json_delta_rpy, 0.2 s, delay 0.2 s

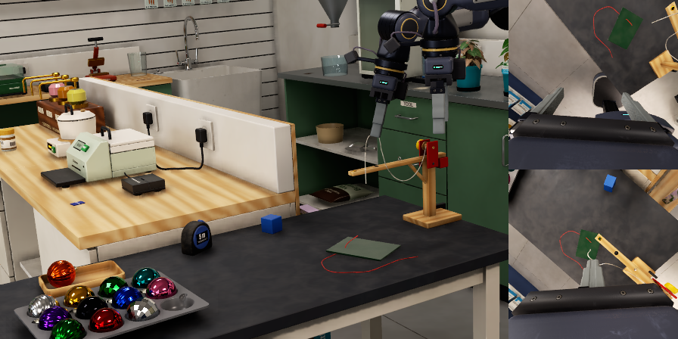R 575 92 249, 23 12 -97, 1 -99 -12, 0. L 429 272 303, 0 0 -100, 0 -100 0, 110. Camera 342 1729 575, 29 -93 -23, -96 -28 -7

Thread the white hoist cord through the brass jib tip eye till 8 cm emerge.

{}
